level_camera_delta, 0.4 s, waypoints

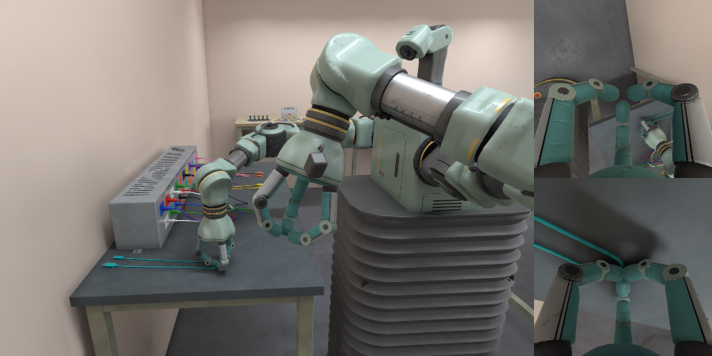R -135 486 773, 0 100 0, 100 0 -7, 0, tips 0 -7 133, 7 5 133, -7 5 133. L 20 218 420, -35 93 -14, -85 -38 -36, 12, tips 0 14 132, 12 -7 132, -12 -7 133. Base. Camera 487, 0 30 95, 100 2 0

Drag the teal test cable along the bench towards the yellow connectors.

R500492500500502500520t500520483i475485472m525485472 L501500500500500500501t500500500i500500500m500500501 B500500500
